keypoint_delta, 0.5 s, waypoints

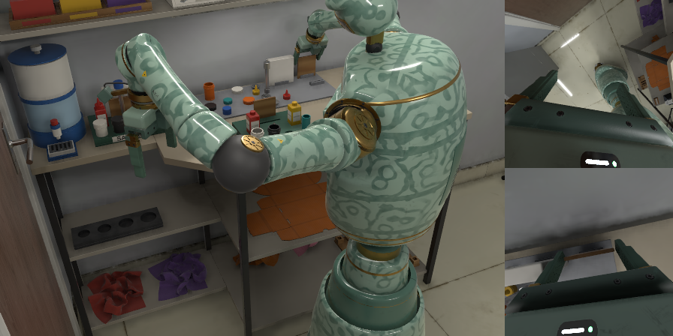R 193 803 1972, -16 88 45, 93 -2 37, 92. L -212 565 896, 0 100 0, 39 0 92, 110. Base. Camera 889, -2 56 83, 100 3 0

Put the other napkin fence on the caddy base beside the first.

R500502501536500514462501485 L500500500 B500500500
